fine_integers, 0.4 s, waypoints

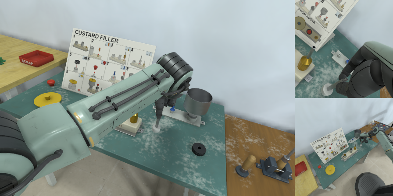R 527 -124 149, 2 -1 -100, 99 14 2, 0, tips 19 42 149, 22 68 150, 8 54 76, -14 51 68. Camera 56 -210 545, 78 23 -58, 36 -93 11
52719,-12392,14920,20492,23514,65,0,1937,4236,14865,2249,6763,15028,791,5379,7639,-1356,5094,6768

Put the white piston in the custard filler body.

57500,-5363,18966,20382,23318,426,0,2052,5197,14565,2367,5866,14727,791,5392,7610,-1354,5105,6741
